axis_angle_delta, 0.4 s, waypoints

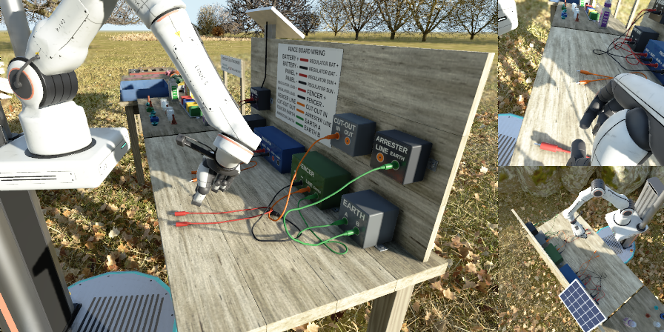R 423 -50 53, -41 6 -91, 8 100 2, 9, tips 25 45 154, 25 89 156, 9 62 105, -14 57 94, -31 55 84. Base. Camera 520 -806 495, 6 91 -42, 100 -7 0

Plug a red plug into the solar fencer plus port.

position: -0.8 -0.4 -0.8; rotation: -0.20 0.09 0.97 7.1; gripper: 0.9; thumb: 0.0 0.0 0.0; index: 0.0 0.0 0.0; middle: -0.1 0.1 0.0; ring: 0.0 0.0 0.0; little: 0.0 0.0 0.0
base: 0.0 0.0 0.0
